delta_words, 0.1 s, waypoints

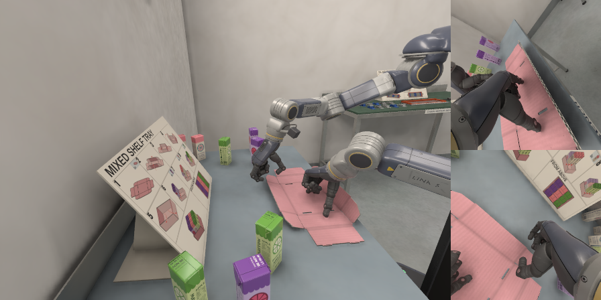R 131 374 652, 28 96 5, -94 29 -17, 29, tips 16 17 107, 16 77 107, 6 44 75, -10 40 67, -21 39 59. L 250 401 545, -25 97 -2, 5 0 -100, 72, tips 15 13 123, 14 -105 124, 6 -43 74, -10 -40 67, -21 -39 60. Base. Camera 1293, -3 37 93, 100 7 0

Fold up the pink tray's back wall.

R left 1 tipaway 0 close 1t500500500i500500500m500500500r500500500l501500499 L down 11 tipnear 1 tipright 1 close 1t503496500i505495499m500500500r500500500l500500500 B500499500
